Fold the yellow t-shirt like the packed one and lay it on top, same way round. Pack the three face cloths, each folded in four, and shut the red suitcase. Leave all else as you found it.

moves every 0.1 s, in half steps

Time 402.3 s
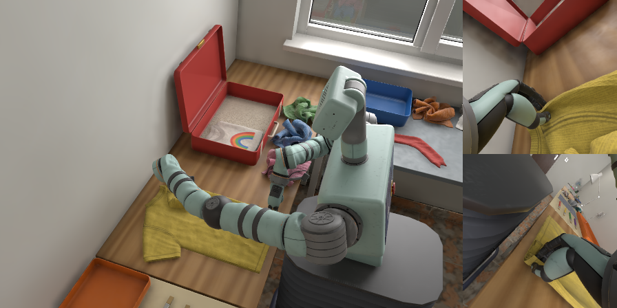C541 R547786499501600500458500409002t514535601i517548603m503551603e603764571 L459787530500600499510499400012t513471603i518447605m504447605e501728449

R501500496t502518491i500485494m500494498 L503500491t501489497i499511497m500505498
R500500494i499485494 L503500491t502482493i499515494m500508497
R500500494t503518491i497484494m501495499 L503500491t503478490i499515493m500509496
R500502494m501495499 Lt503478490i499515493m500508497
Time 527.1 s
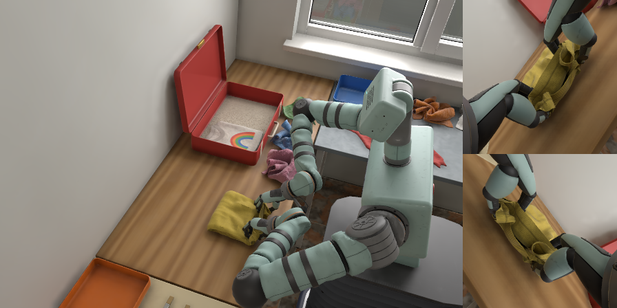C541 R540786502486599505402486513004t514536600i516552604m503552604e575727569 L530786475487599505584514448005t514466602i518450604m503447604e521733395

Rt502519491i500482493 L496502501t502479490i499515494
R498502501i500481493m501491497 Lt502478489i500517493m501508497
Rt502520490i500481492 L498502501m501508497
Lt502478489
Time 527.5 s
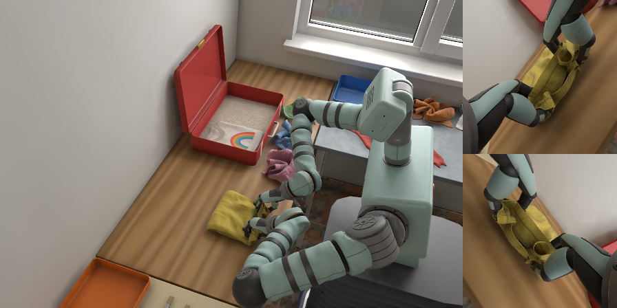C541 R539786502486599505402486513003t514536601i516552604m503551604e574727569 L530786475487599505584514448003t515465602i520450604m504449604e521732395

Rt502521489i501480492m500491496 Lt501477488i497517493m500508497
R502500501 Lm500508497
L500502500t501476488i496518493m500509497
R500502500 Li497518492
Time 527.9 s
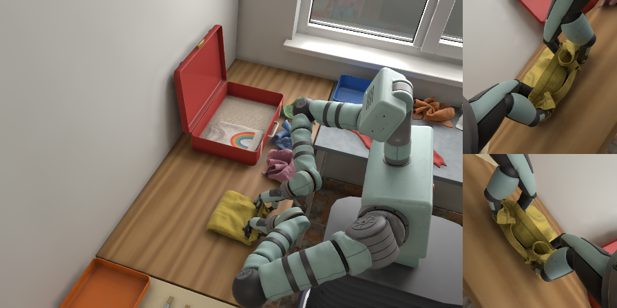C541 R539786502486599505402486513003t513535601i515551605m503551604e574727569 L530786475487599505584514448003t515466602i520450605m504449604e521732395

Rt503522489 L500502500m500509496
Lt502475487i498519491m500509496
Rm501491496 Lt503475487
Ri502479491
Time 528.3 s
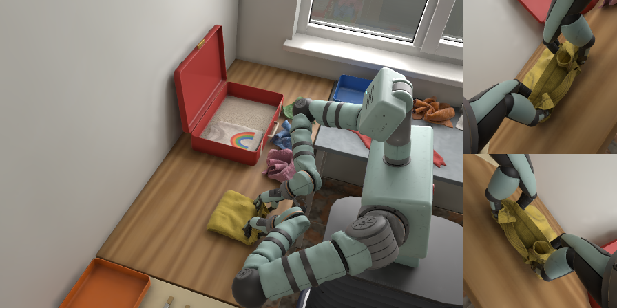C541 R539786502486599505402486513003t513535602i514551605m503551604e574727569 L530786475487599505584514448003t513466603i513450604m503450604e521732395

Rm501490496
hold
Rt503523488
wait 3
R499492502499498498500 L498490499
R495478504 L494478500498502499500
R491464505501496496500 L489464503497504497500
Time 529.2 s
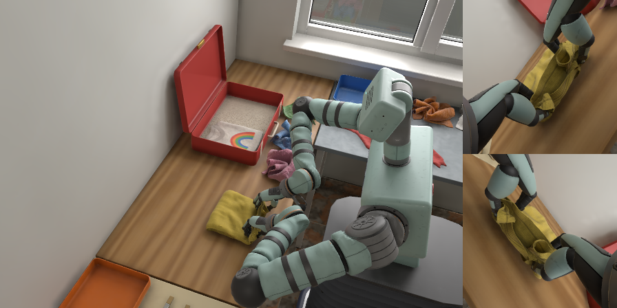C541 R539784502487599504402487512003t513535602i514551605m503551605e574725570 L529784475487599504584513447002t513466603i513450604m503451604e521731395

R488452508501494496500 L487454504499506496500
R486448508499494496500 L483450505499506498500
R483450507499496496500e497450511 L481450506498504499500e487450498
R480454508 L479452506497502497500
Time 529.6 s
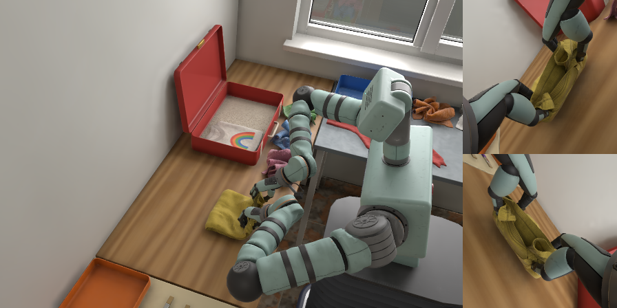C541 R535774504490599503401490508003t513536602i513551605m503551605e574715573 L525774476490599503582510444002t513465603i513450604m503451604e518721394

R474456510499498498500 L474454510499502498500
R472458511 L470458511499502498500
R468458512499498498500 L467460510499502498500
R466458512 L467458510
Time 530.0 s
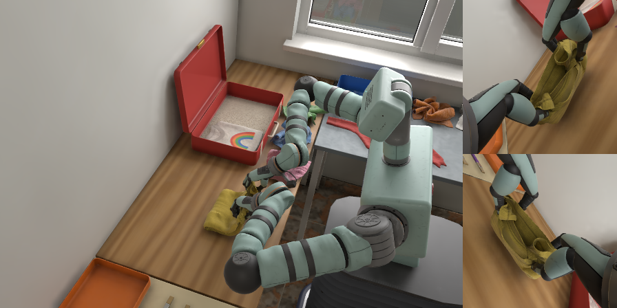C541 R528765506492600503401492506003t513536602i513551605m503550605e574707575 L518765479492600503581508443002t513465603i513450604m503451604e516713394

R466458512499498498500 L466458512500502500500
R468458512 L468458512i503520491
R470458511500498500500 L470458511499502498500m500509496
R474458510500498500500 L472456511
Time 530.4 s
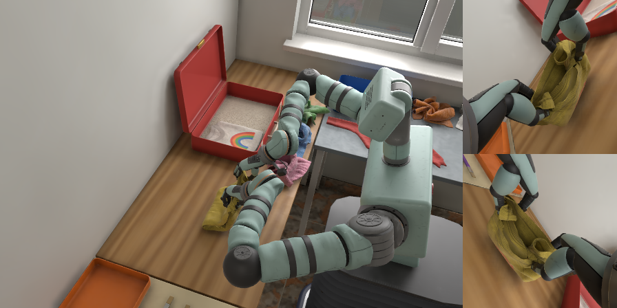C541 R521756509493600503400493505003t513535602i513551605m503550605e575701576 L511756481493600502581507441002t514465603i517450605m503451604e516706394

R476456509 L475456508501502502500
R478454509501498504500 L477454507501502504500t502474486m501509496
R478452509502498506500 L480452508501500504500
R480450508502500506500 L481450508502500506500
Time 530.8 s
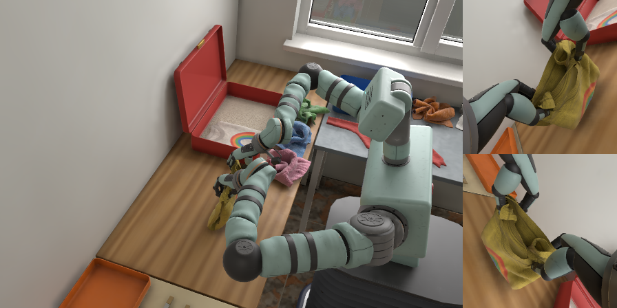C541 R515746511492600503400491503003t513536602i513551605m503550605e576695576 L505746483492600503580508441002t515465603i518450605m503451605e516701394

R483448505502500506500 L481448508502502506500
R487448504504498505500e501470498 L487448504502502506500
R490448503504498505500 L492448502502502506500e502470501
R499448502502500506500 L498448501502500506500
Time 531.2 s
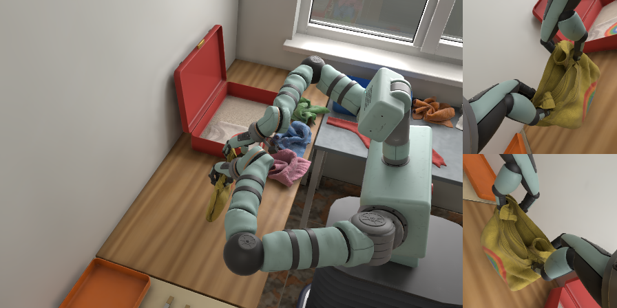C541 R511735513488599505401488502003t513536602i513552605m503550605e576689575 L501735484487599504579512440002t515465603i518450605m503451605e516695394

R506446500502500508500 L504448501502500508500
R510448499502500508500 L511448501502500508500
R513448500502500508500 L513448500502500508500
R513458500502500506500 L515458500502500506500
